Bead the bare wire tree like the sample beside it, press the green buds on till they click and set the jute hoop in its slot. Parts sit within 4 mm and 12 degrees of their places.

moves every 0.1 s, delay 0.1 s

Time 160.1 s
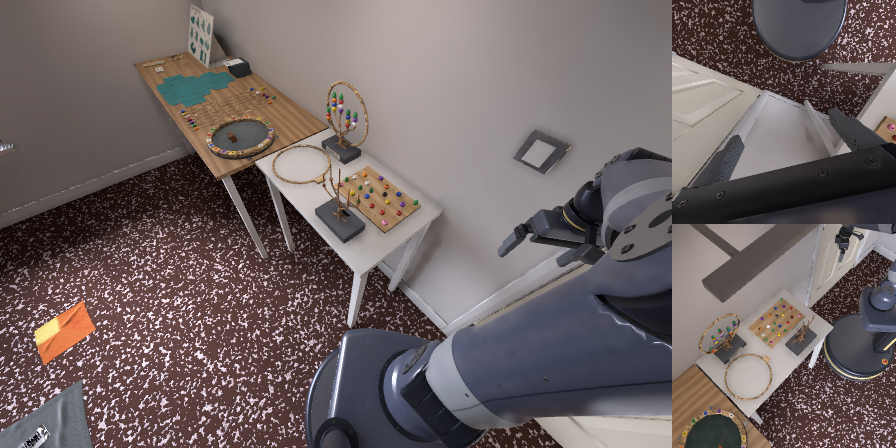C554 R607618317500600500402500519110e551525264

hold
R494499499
R486497499501500500500
R474494499503500499500
R462492498503500499500
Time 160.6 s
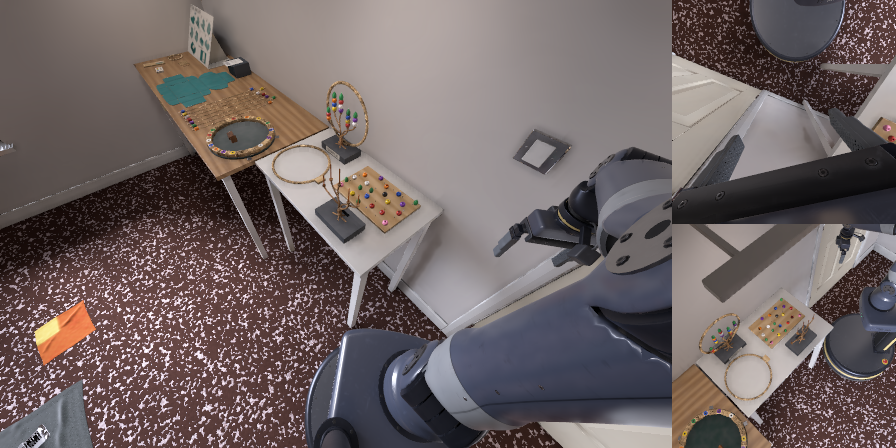C554 R602617316501600501402500520110e549525262

R456491497503500500500
R454491497504500500500
R453491497504500500500
R452490498504499500500
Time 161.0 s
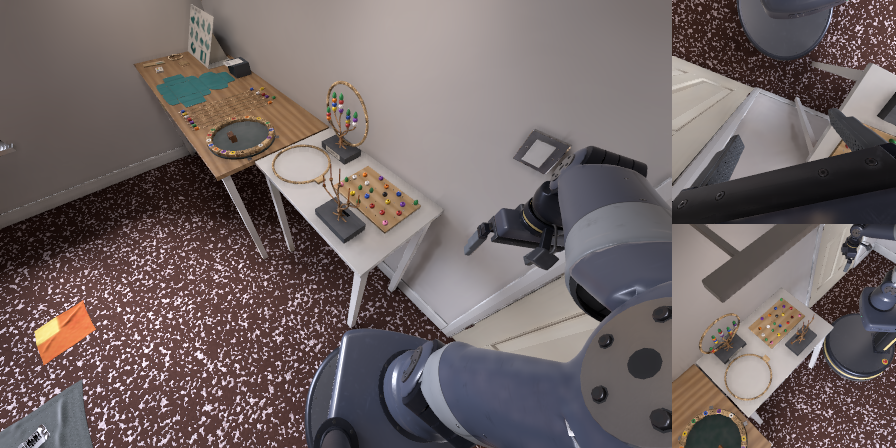C554 R583613315502600507402501520110e538525249

R452490498504499500500
R451491497504500500500
R452491497504500500500
R453491498504500500500
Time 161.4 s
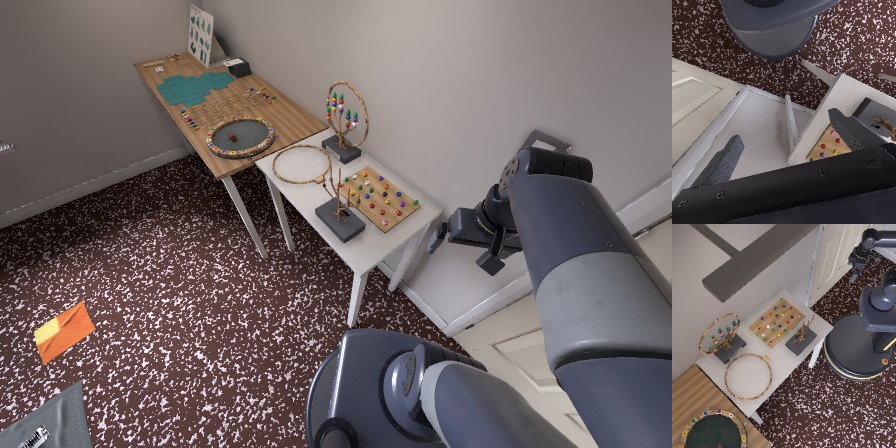C554 R562609314503599513402501519110e535529232

R453491498504500500500
R455491498503499500500
R462492499503499500500
R473495500
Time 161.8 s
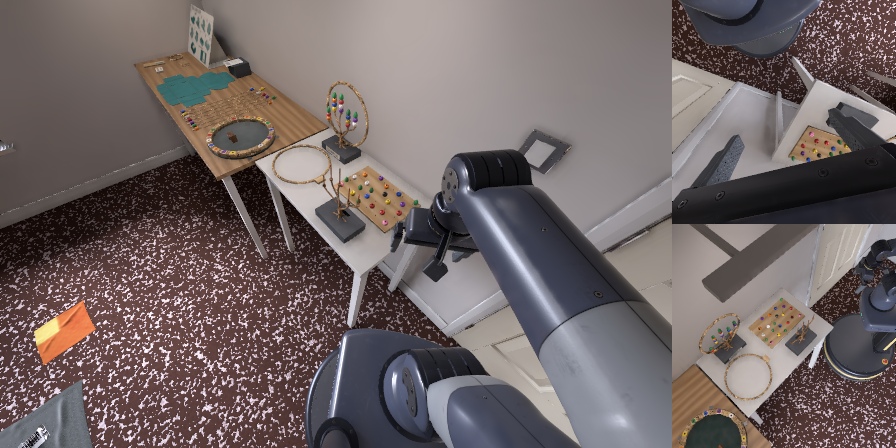C554 R542606313505598519402501518110e546533221

R483497500501500501500
hold
R499499500
hold
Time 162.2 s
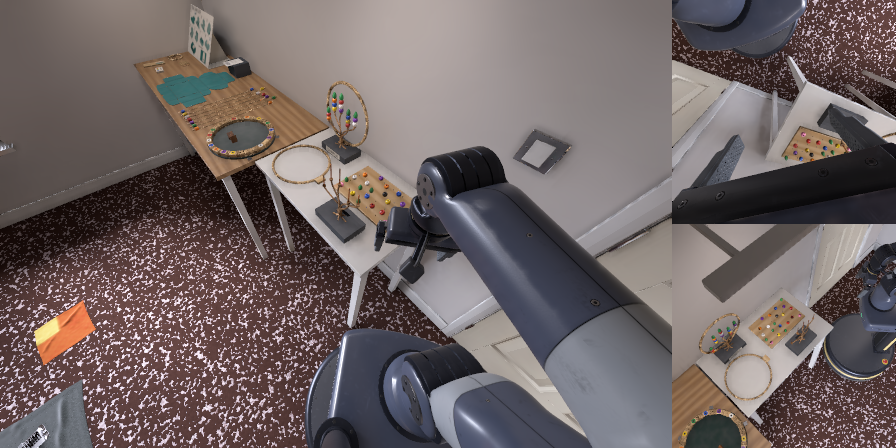C554 R536604313504598520402500519110e553533221

hold
B499504500
B498513500
B495525500
B493537500
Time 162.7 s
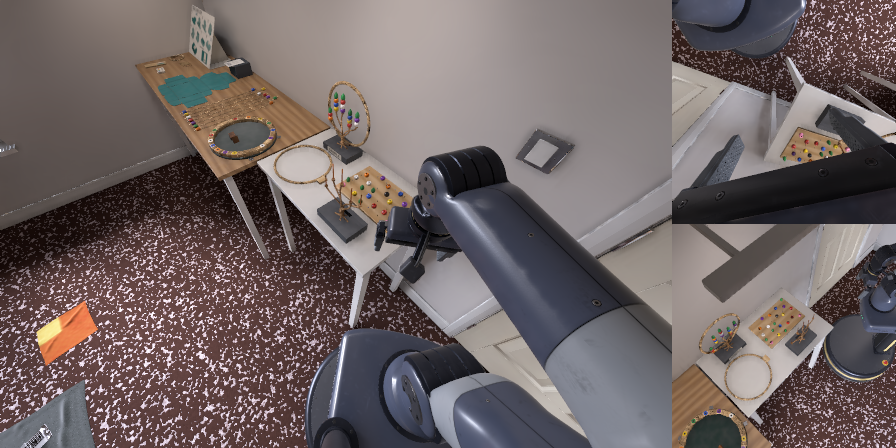C554 R536604313504598520402500518110e553533221

B491547500
B489554500
B488559500
B488562499
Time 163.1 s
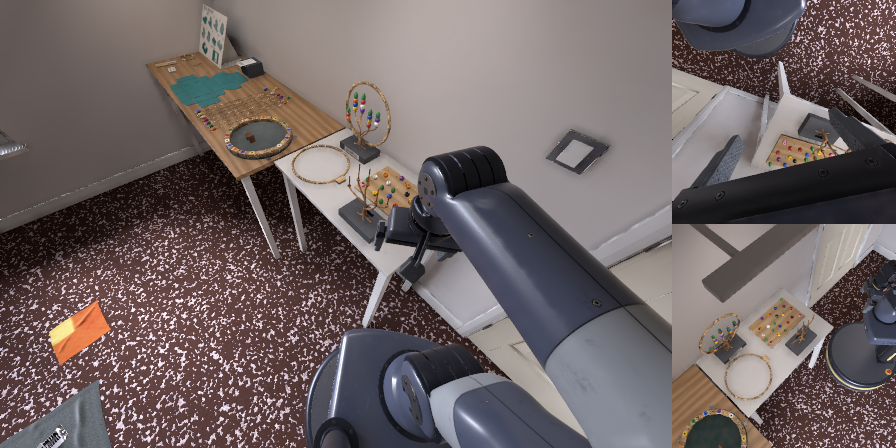C554 R536604313504598520402500518110e556533221

B488561499
B488557500
B490552500
B492544500
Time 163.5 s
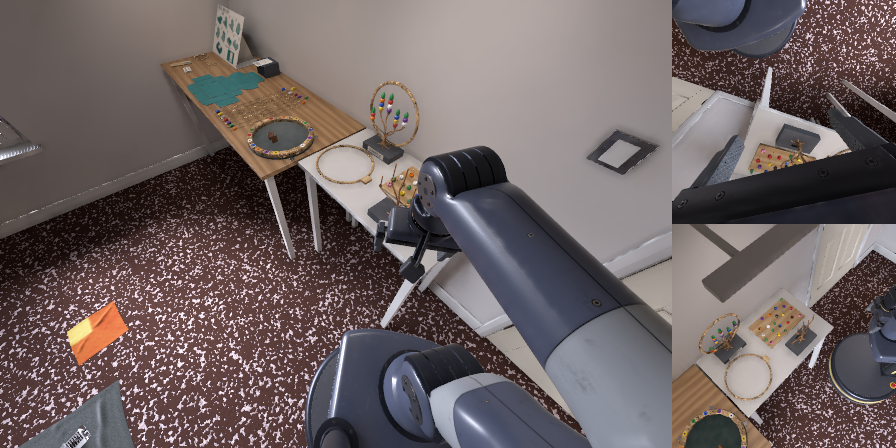C554 R537604313504598520402500519110e556533221

B493534500
B495522500
B498511500
B502506495
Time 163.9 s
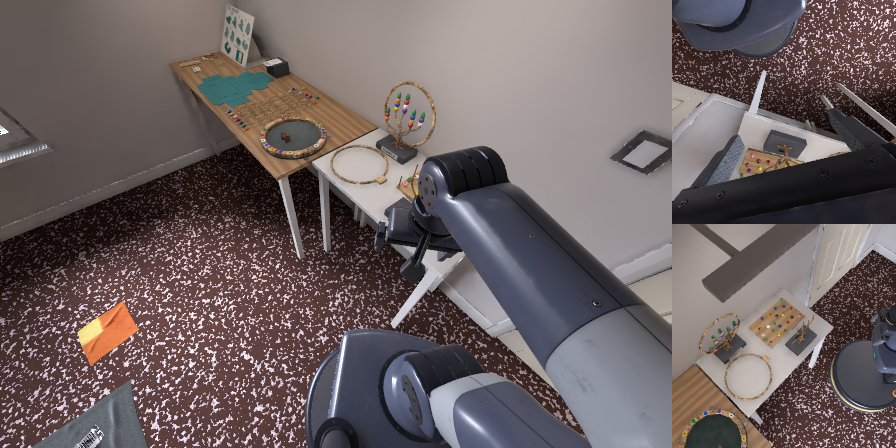C554 R537604313504598520402500519110e554533221

B507510486
B513519474
B519528463
B525535453
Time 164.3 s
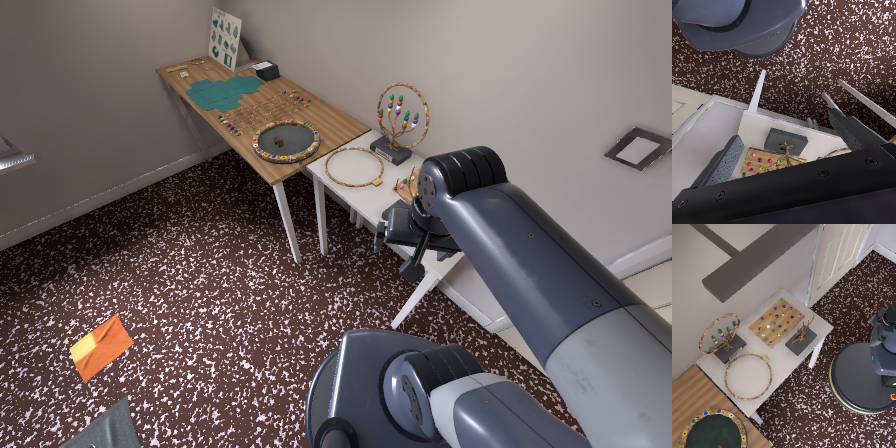C554 R536604313504598520402500518110e554533220

B530541443
B534546436
B536549432
B539552427
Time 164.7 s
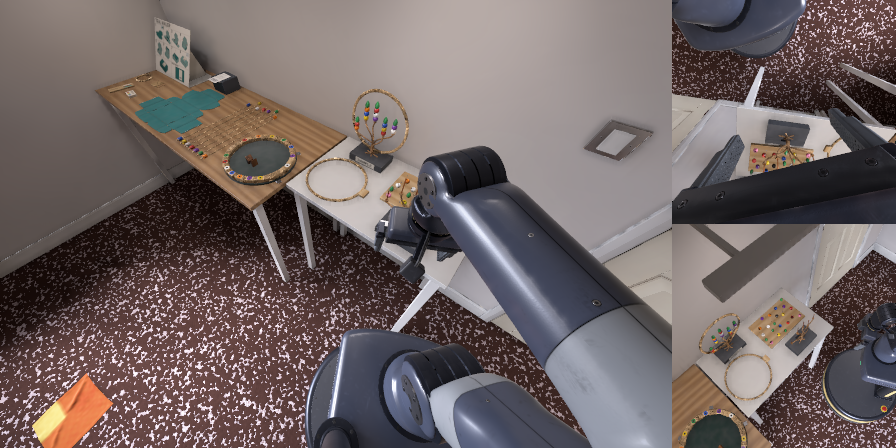C554 R536604313504598520402500518110e556533219

B541553424
B540553426
B538551429
B536548432
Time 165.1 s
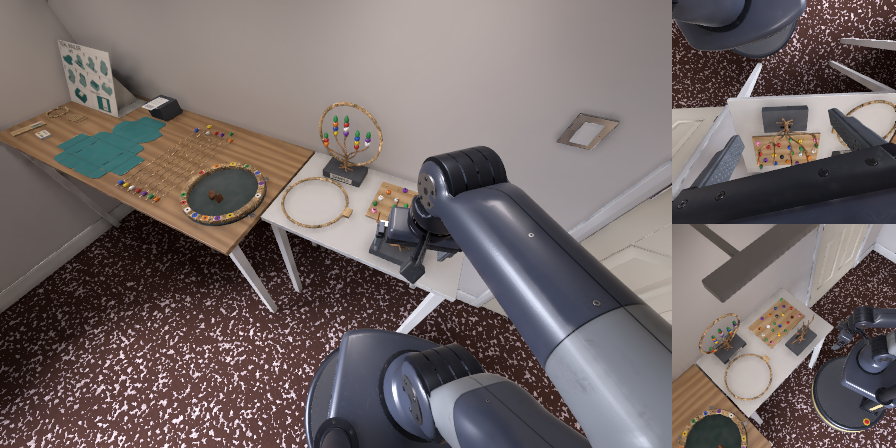C554 R536604313504598520402500518110e556533219

B533545437
B529540445
B524533454
B518525465
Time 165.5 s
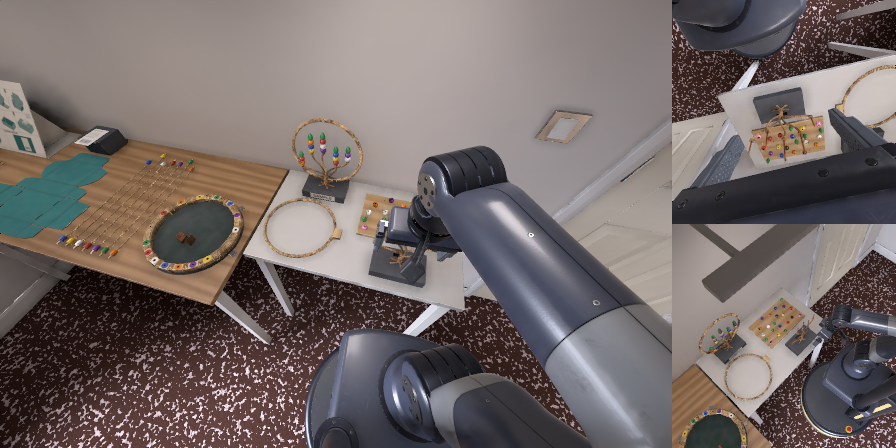C554 R537604313504598520402500518110e555533219

B512517476
B506509488
hold
hold
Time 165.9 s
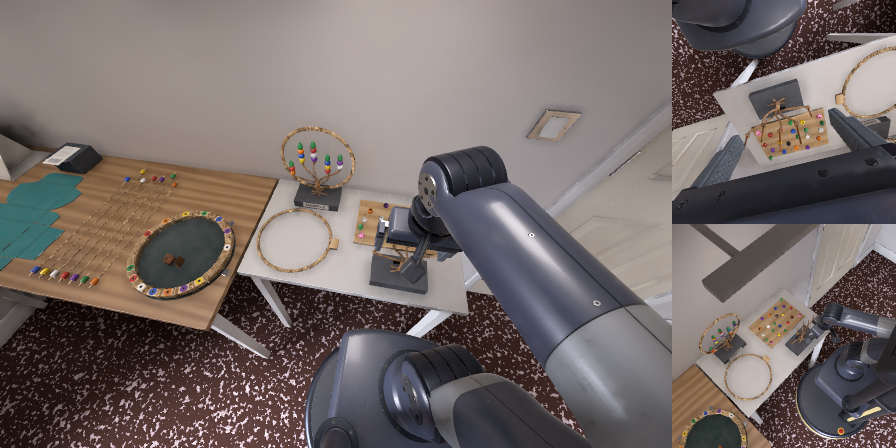C554 R537604313504598520402500519110e553533220

hold
hold
R501500502500500500460
R505500510500500500460
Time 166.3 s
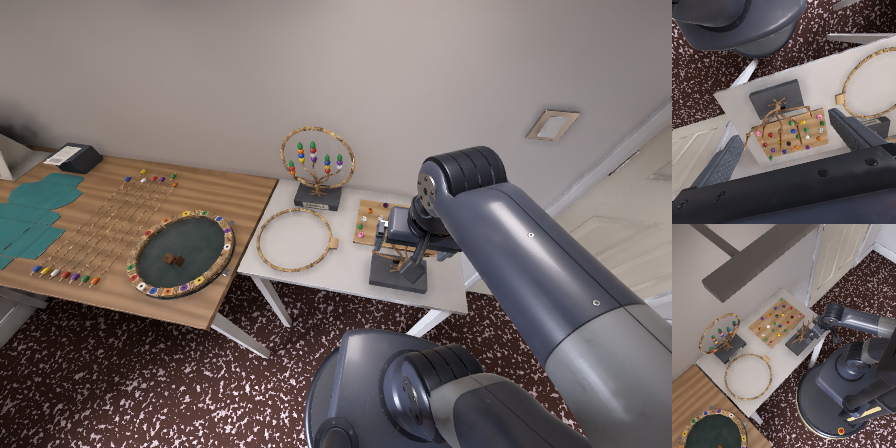C554 R536604313504598520402500518110e553533221

R509501521500500500460
R513503534500501500460
R517507543500504501460
R520514547499508501460
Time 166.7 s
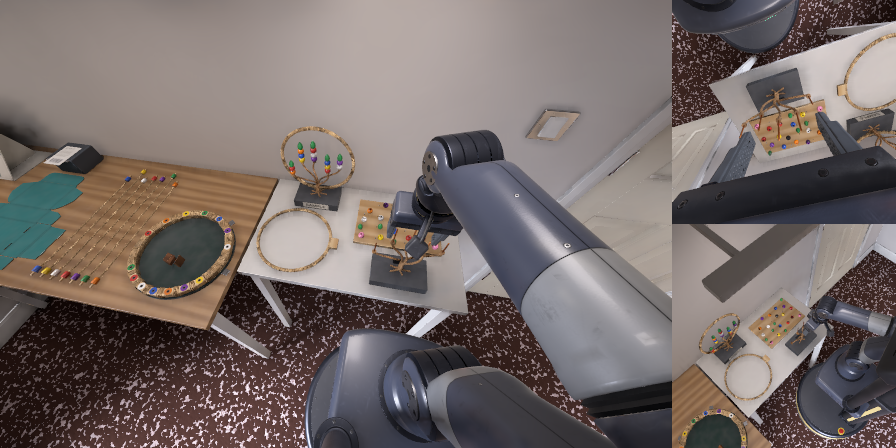C554 R541605324504598520402500520075e548530229

R520522545498511501461
R520531540498516502500
R518538535498520502500
R516543528498523502500
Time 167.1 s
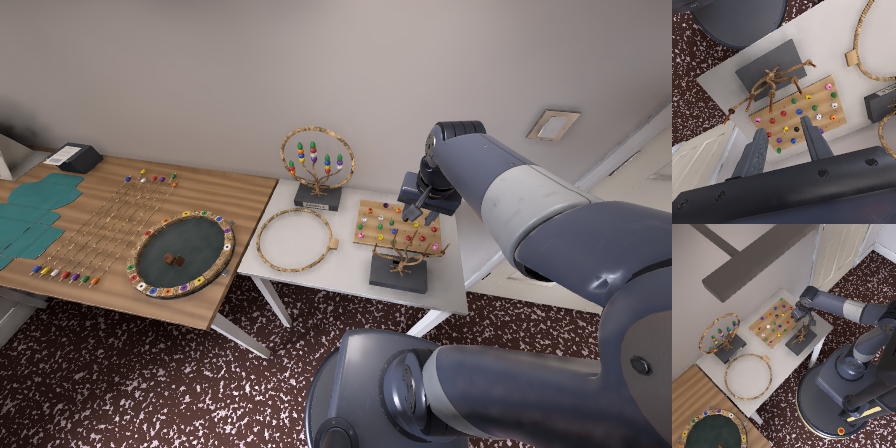C554 R549616342505599516408498539039e544525254

R515546524497525503500
R514548522497526503500
R514548521497526503500
R513548520497526503500
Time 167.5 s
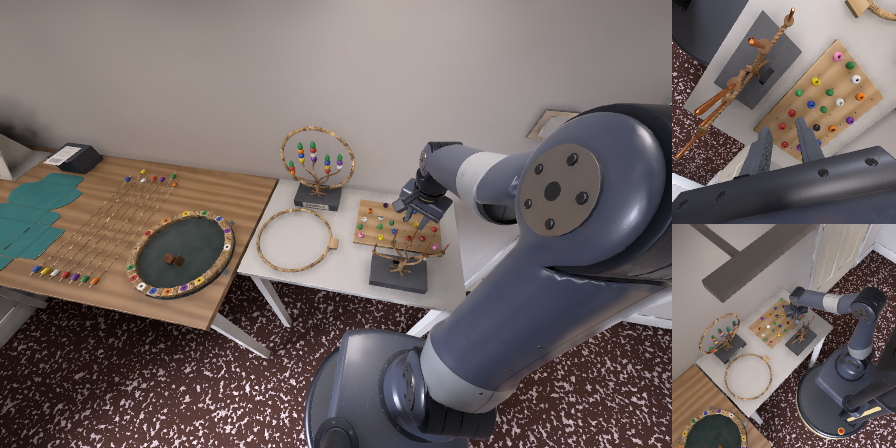C554 R555636353505600508429498570032e546527279

R513548520497525503500
R513547520497525503500
R512543518498523503500
R509533514498518502500
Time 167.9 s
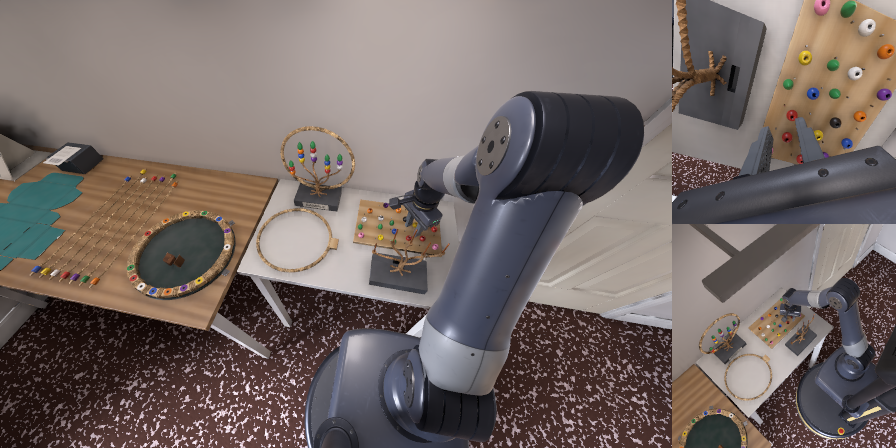C554 R561657363502600502461499592032e550537302

R506522510499512501500
R503510504500506501500
hold
R500499499
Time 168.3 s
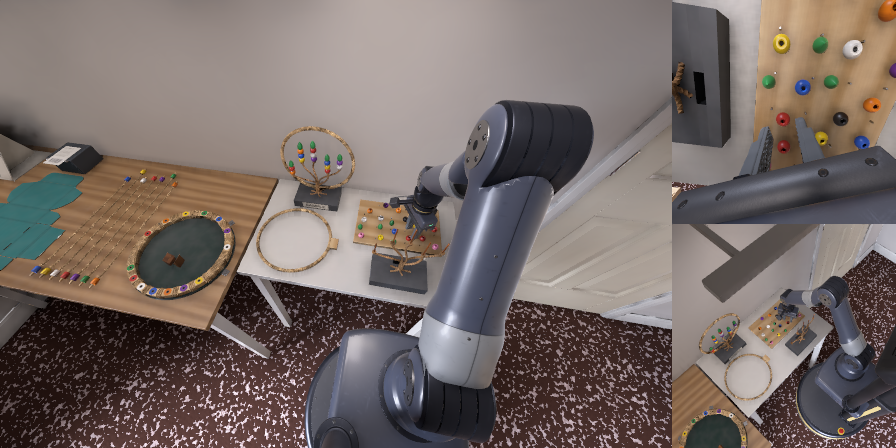C554 R563666366500600500476500597032e553544312

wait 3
R500499499
hold
hold
R501509498
R501518497
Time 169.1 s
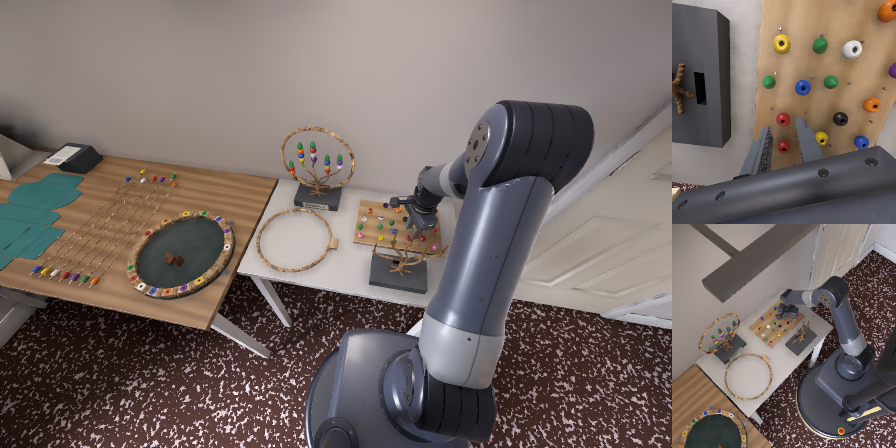C554 R563666366500600500475500597032e553544312

R501521498
R501519499
R500511499
R500503499
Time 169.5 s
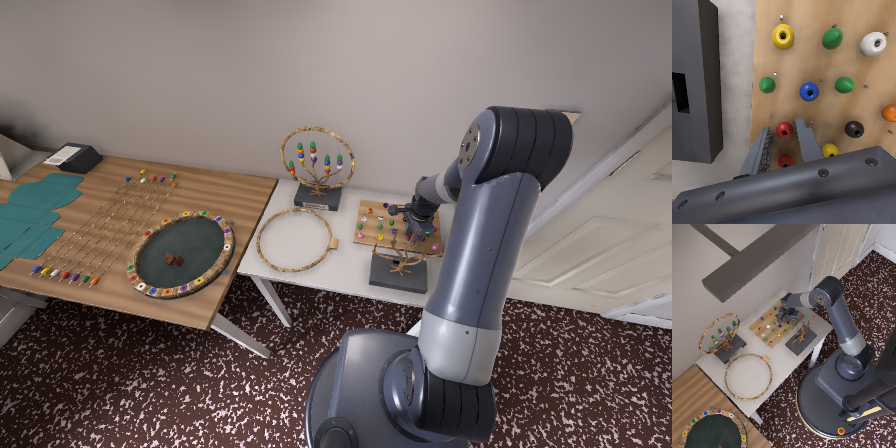C554 R563675366500600500475500597032e555548317

hold
R501499499500500500477
hold
hold
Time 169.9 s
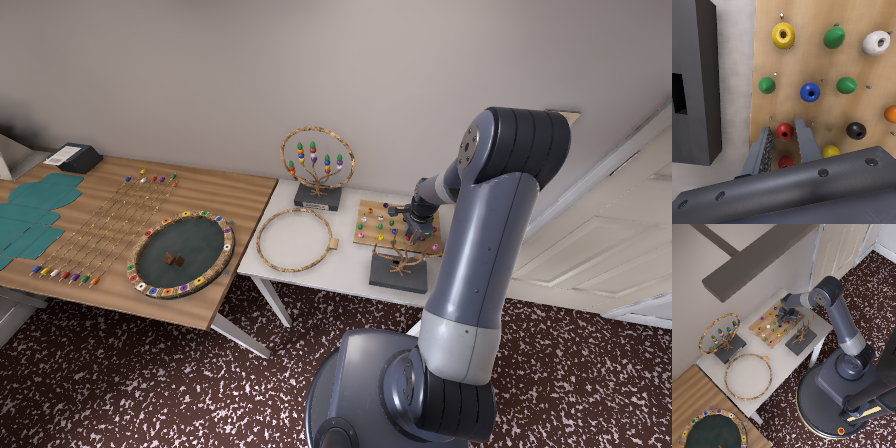C554 R563675366500600500475500597025e555549318

hold
hold
hold
R500489499
R500478498500501500500
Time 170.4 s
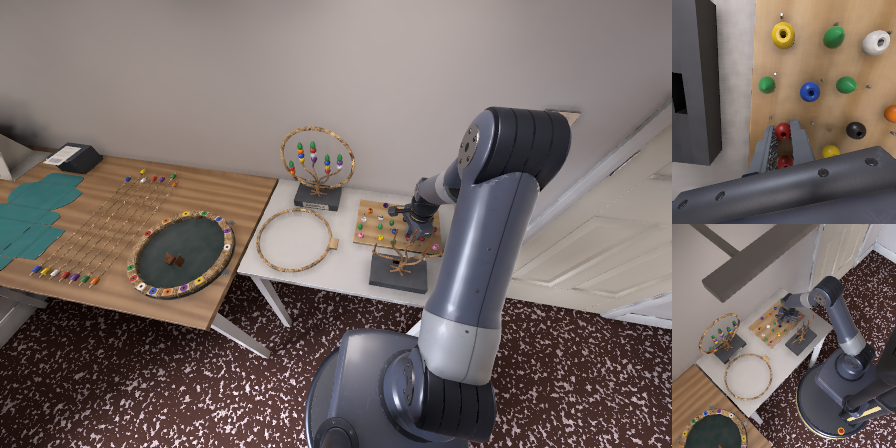C554 R563674366500600500475500597019e555549318

R499466492500505500500
R499458486500510500500
R499453480500514500500
R499452476500517500500
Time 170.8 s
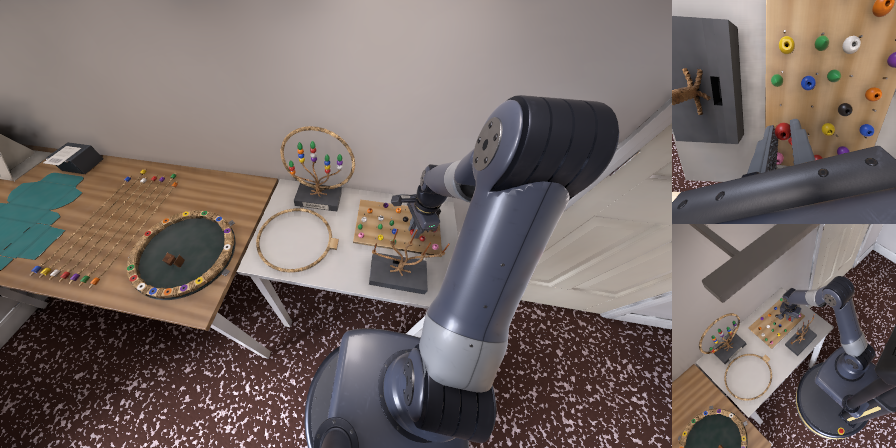C554 R563659362500600500486500599019e553541308

R498452475500517500500
R498452475499517500500
R498454474499518500500
R498456472500518500500
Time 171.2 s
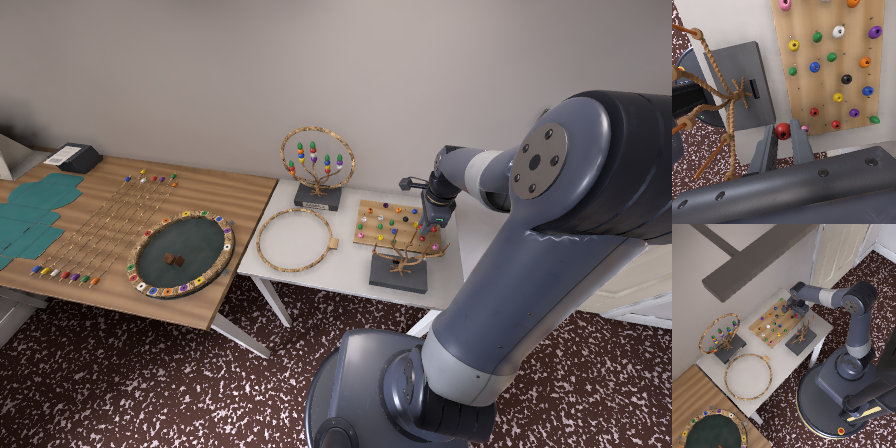C554 R562638351500600500512500599019e550530288

R496461467500518500500
R495468466499517500500
R496480471499513500500
R497491479499509500500
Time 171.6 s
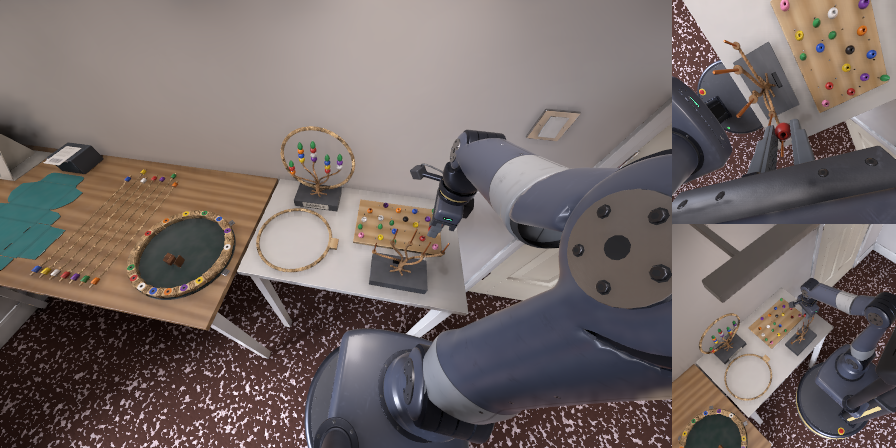C554 R560622337500600500538500593019e546525266

R498497489
R500500496500501500500
hold
hold
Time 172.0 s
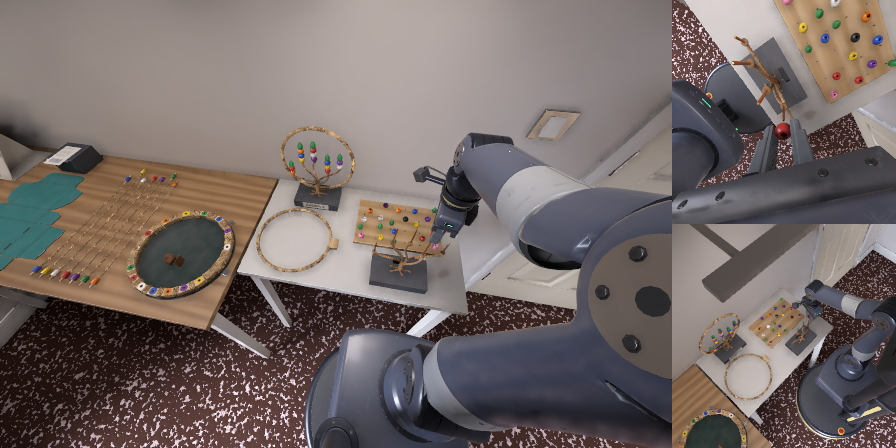C554 R560621332500600500543500590019e544525260

hold
hold
R500500501
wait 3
R501507499
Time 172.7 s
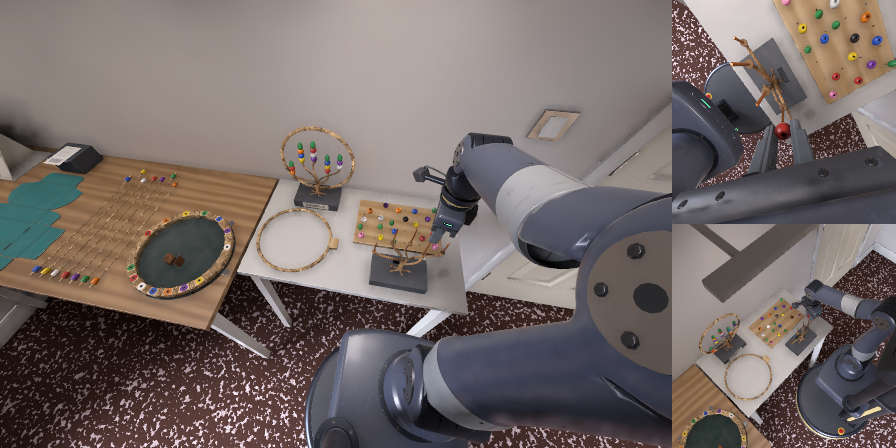C554 R559621333500600500543500590019e545525260

R501513498
R500515498
R500513499
R500514500
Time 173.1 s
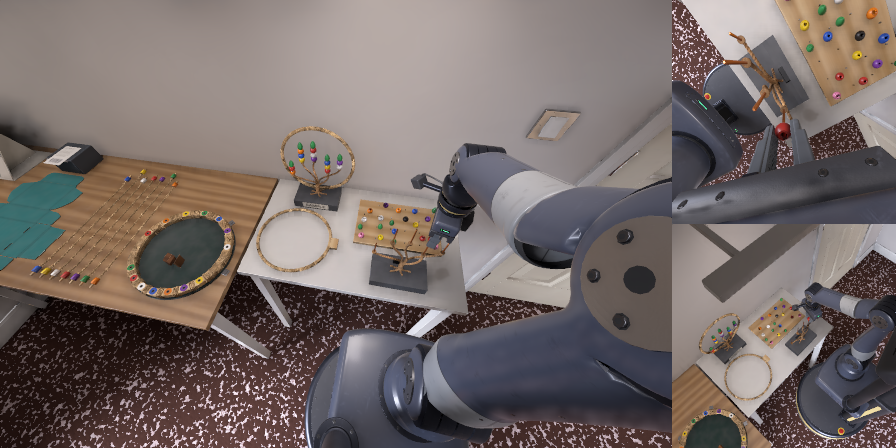C554 R560626332500600500543500590019e545525262

R500516500
R500521500
R500526499
R500525499
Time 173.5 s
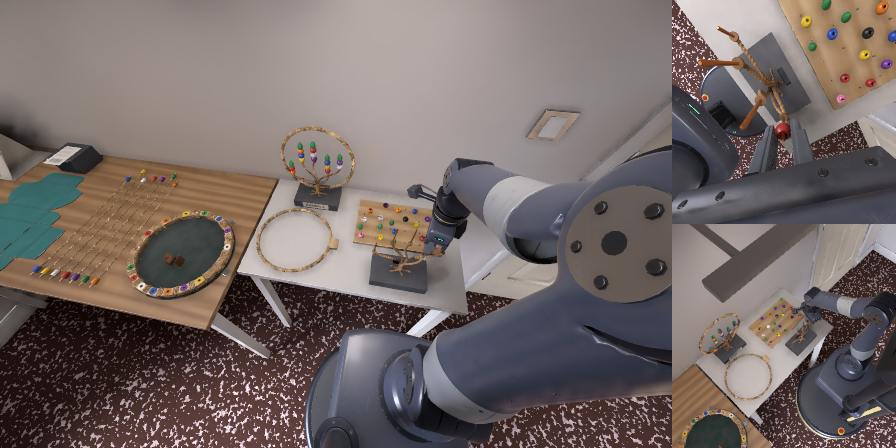C554 R559635333500600500543500590019e546525267

R501519500
R501510500
R500503499
hold
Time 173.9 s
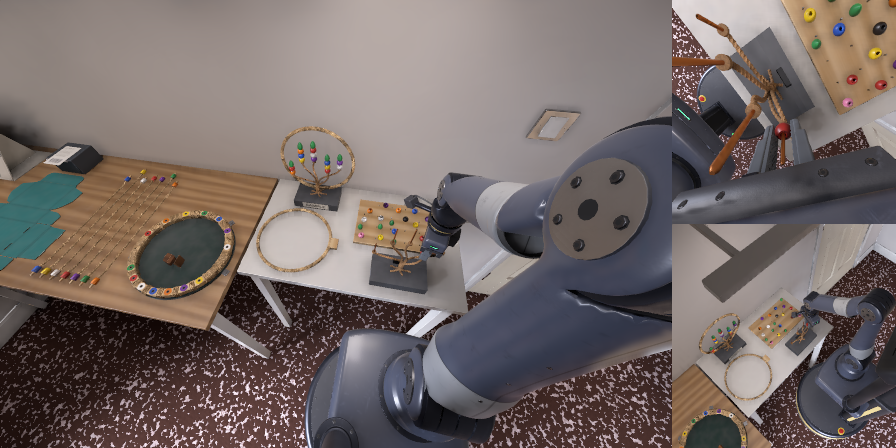C554 R560642333500600500543500590019e547526273

hold
R500501499500500501513
hold
hold
hold
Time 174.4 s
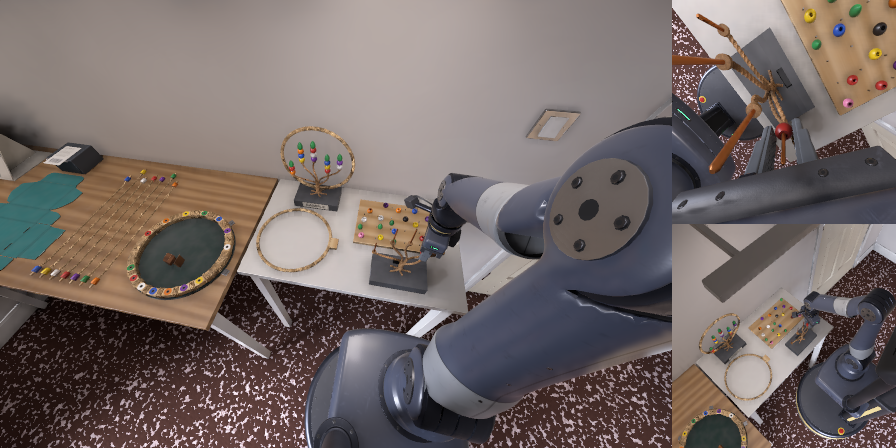C554 R559642332500600500543500590028e547526273

R501493500
R501483500
R500472500
R500462500
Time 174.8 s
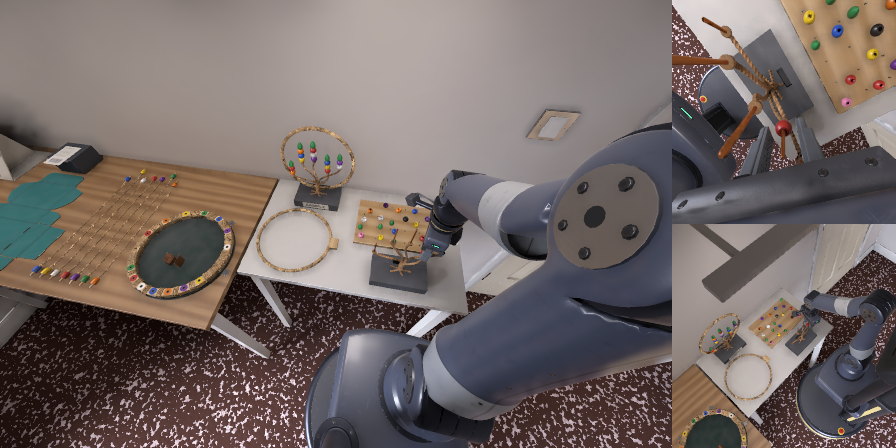C554 R560639332500600500543500590032e547526270

R500463510
R500473526499498500500
R495494537499496500500
R487518538500495500500
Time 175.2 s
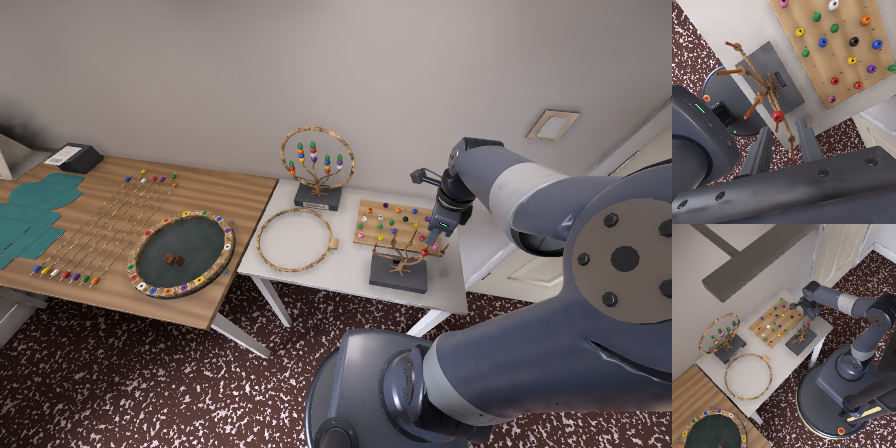C554 R559624338500600500542500591032e546525266

R482535533500495500500
R479543528500495500500
R479546525501496500500
R478547524501496500500
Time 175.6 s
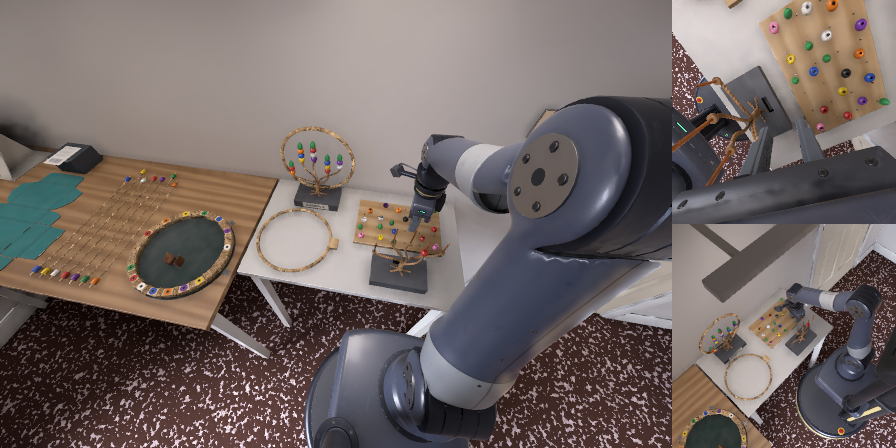C554 R552636353500600499535501594032e546529285

R479545523501496500500
R479544522501496500500
R483538518501497501500
R487528513501498501500
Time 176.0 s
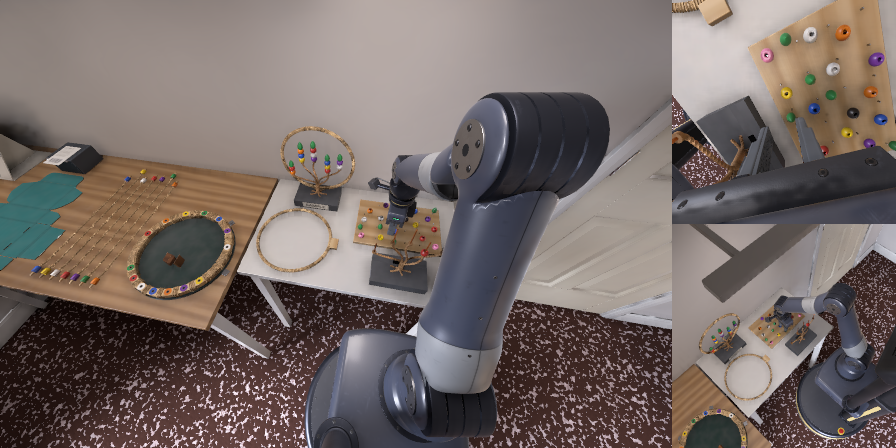C554 R543656363501600499530500596032e543538305

R493516507
R497506502500499500500
hold
hold
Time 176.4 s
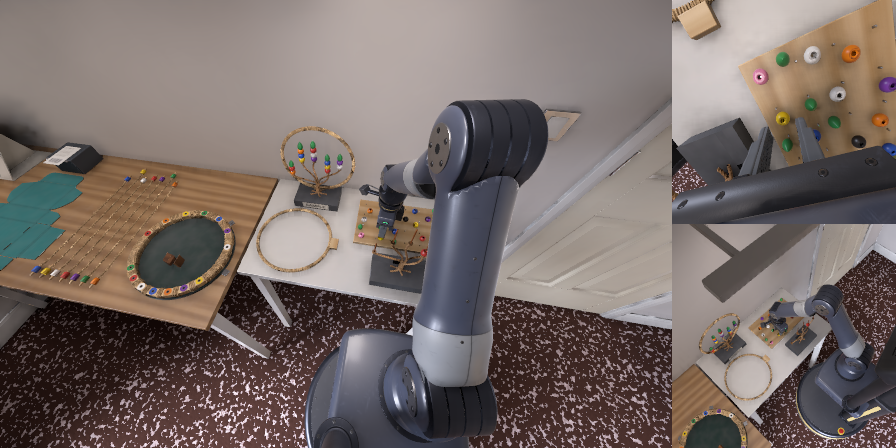C554 R539664367500600499527501596032e541543312

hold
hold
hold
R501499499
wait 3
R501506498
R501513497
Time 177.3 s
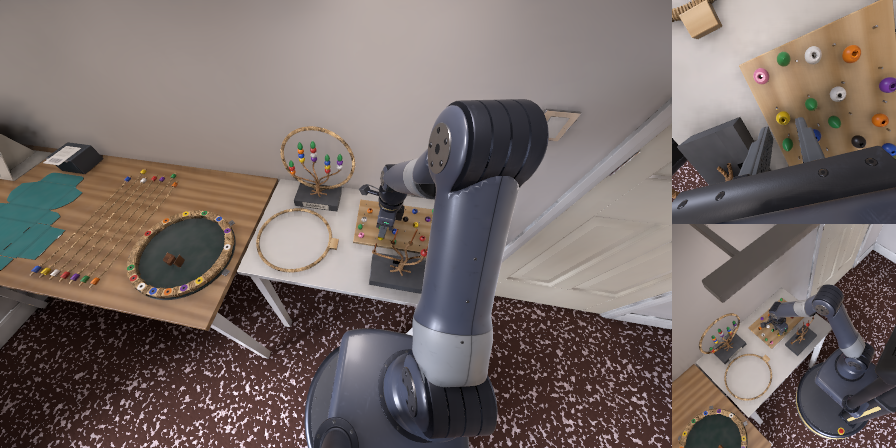C554 R539664367500600499527501596032e541543312

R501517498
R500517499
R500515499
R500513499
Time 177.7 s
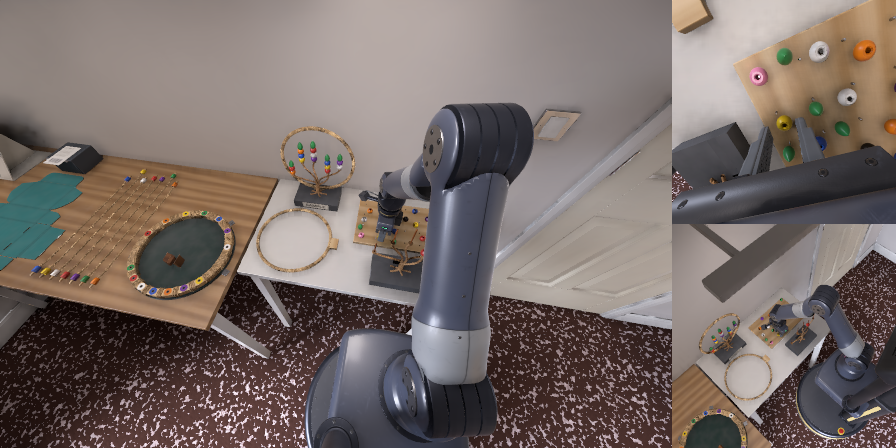C554 R539671367500600499527501596032e541546316

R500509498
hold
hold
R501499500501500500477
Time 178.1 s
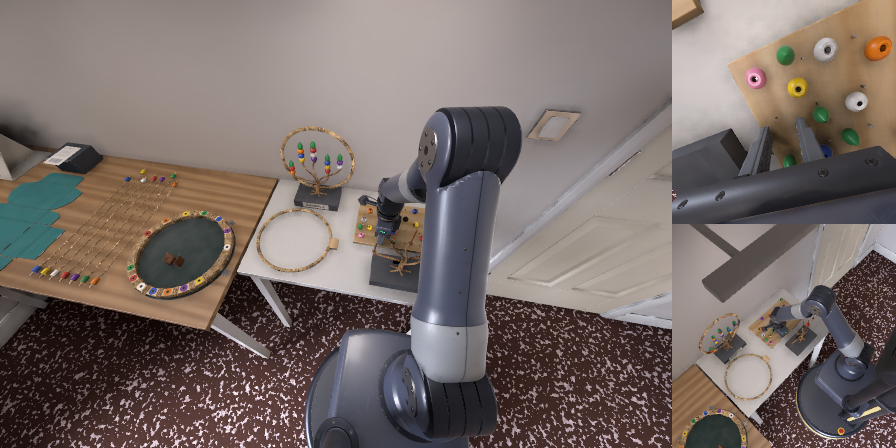C554 R539675367500600499527501596032e541548318

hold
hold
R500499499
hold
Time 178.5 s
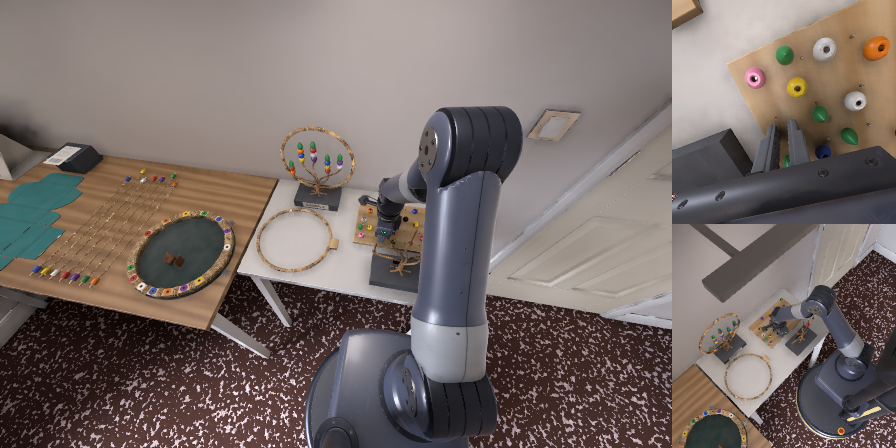C554 R539675367500600500527500596009e541548318

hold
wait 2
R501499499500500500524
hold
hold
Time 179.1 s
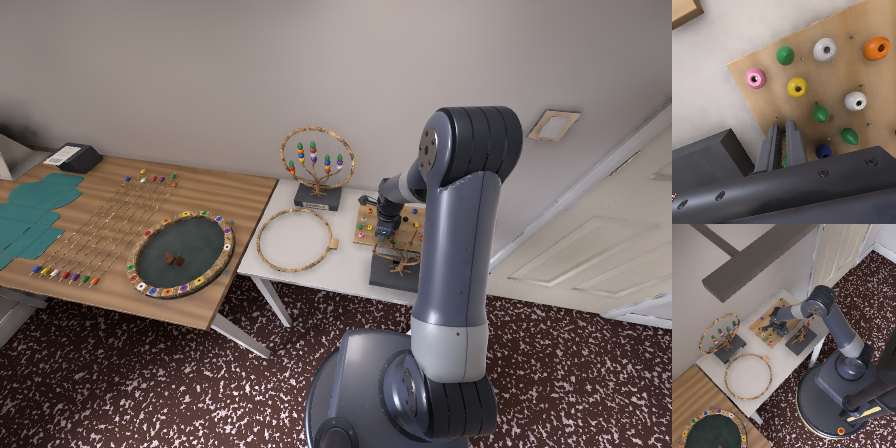C554 R539675367500600500527500596013e541548318

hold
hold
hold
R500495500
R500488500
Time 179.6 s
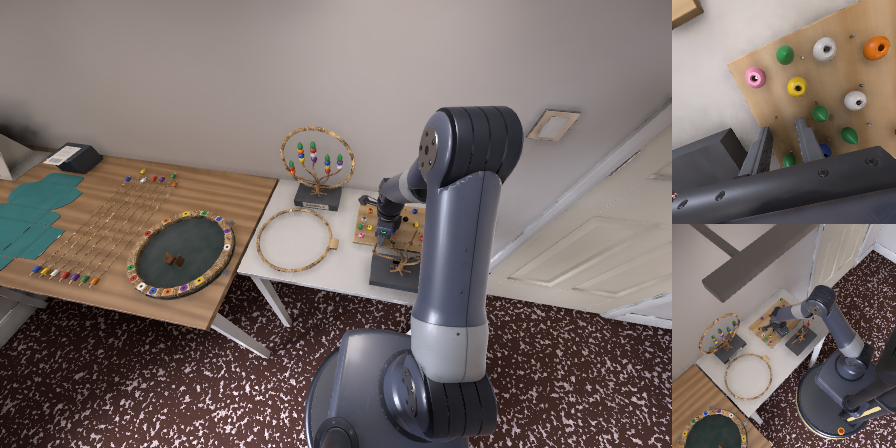C554 R539675367500600500527500596032e541548318

R499480500
R498474502500502500500
R492477509500505500500
R483489519500510500500
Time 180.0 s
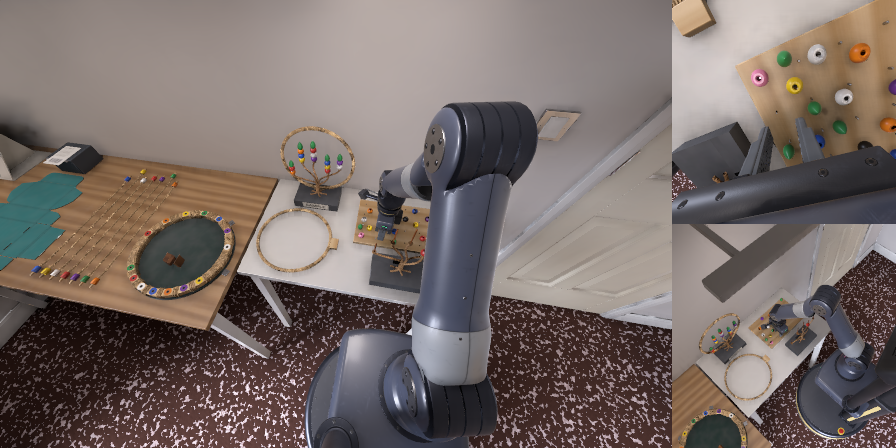C554 R539667367500600500528500596032e541544313

R480498522500511500500
R484500518500509500500
R491499510500506500500
R497499503
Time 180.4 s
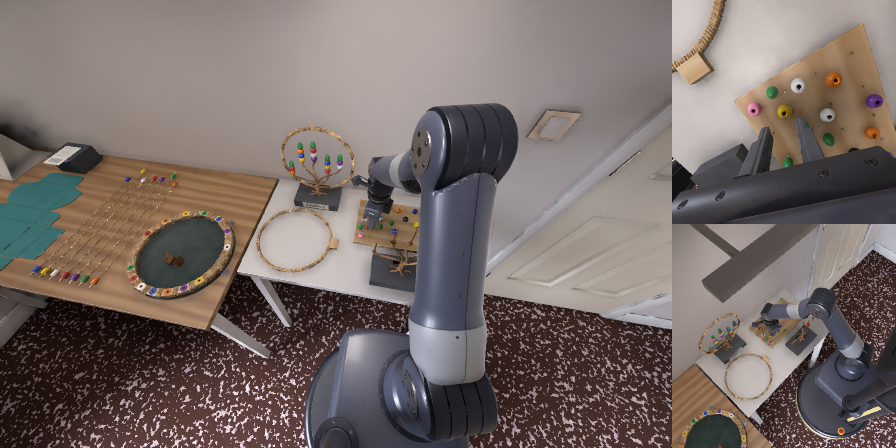C554 R531664376500600500542500591032e537547316

hold
hold
R500506499
R500513499
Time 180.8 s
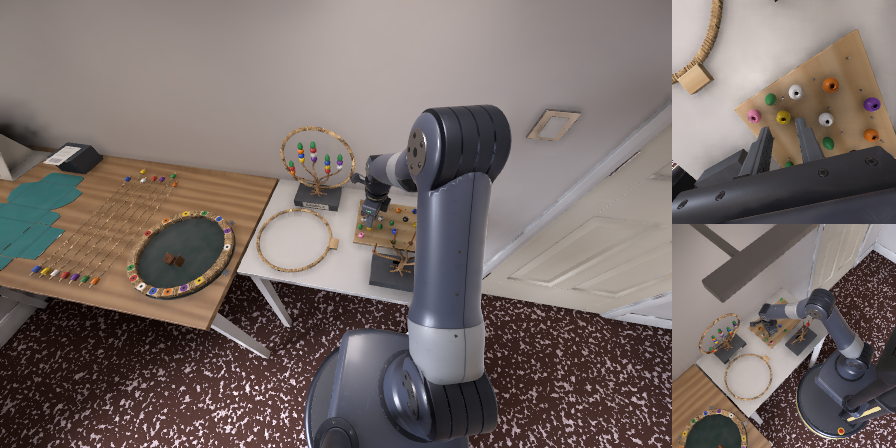C554 R530664377500600500543500590032e537547317

R501518498
R501517498
R501516499
R500513499
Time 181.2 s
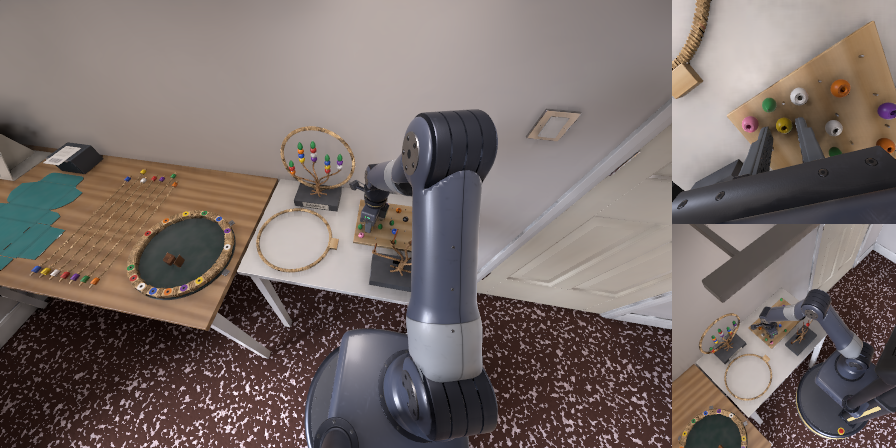C554 R530672376500600500543500590032e536551320

R500507499
hold
hold
R501499499500500501477
hold
